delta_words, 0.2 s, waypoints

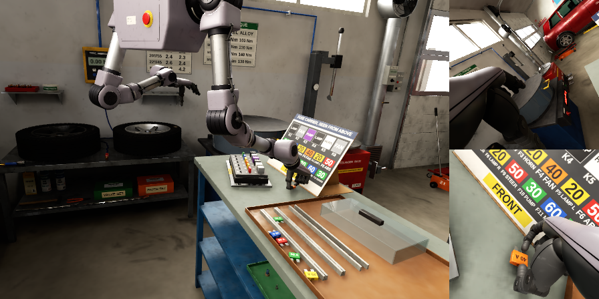R 322 497 1111, 2 100 2, 76 -3 65, 14, tips 15 26 108, 22 65 110, 5 44 63, -12 43 55, -28 39 51. L -174 198 1526, 24 88 41, -64 46 -61, 96, tips 15 12 123, 26 -105 124, 5 -106 125, -16 -106 122, -40 -102 103. Base. Camera 508, 2 29 96, 100 -5 0

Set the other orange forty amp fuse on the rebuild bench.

R down 10 tipaway 0 close 14t501505499i499492496m500500500r500499500l500500500 B500500500
